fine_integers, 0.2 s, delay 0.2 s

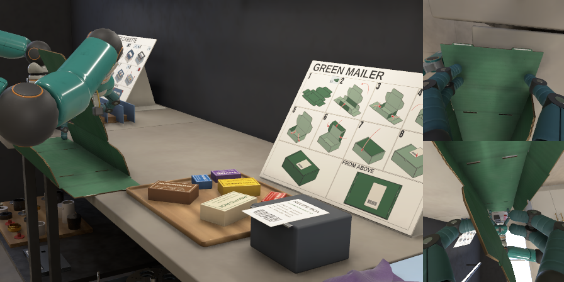R 501 -76 150, 9 74 -67, -99 13 1, 45, tips 0 -32 130, 12 30 131, -12 30 131. L 518 299 19, -1 -8 -100, 100 0 -1, 100, tips 0 59 145, 12 -58 146, -12 -58 147. Base. Camera 46 -1297 385, 53 81 -23, 84 -55 1
50119,-7600,14995,-15987,18246,7212,4534,0,-3213,13023,1152,3017,13078,-1151,3044,13051,51762,29885,1906,21917,21826,-1021,9969,0,5905,14532,1152,-5769,14649,-1151,-5779,14672,0,0,0

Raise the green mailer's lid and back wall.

44606,-7543,11832,-15893,18938,8246,4389,0,-3013,12823,1152,3040,13086,-1152,3038,13068,51571,29891,567,21904,21912,-1207,10504,0,6403,14532,1152,-5819,14792,-1151,-5817,14667,2,-2,-1
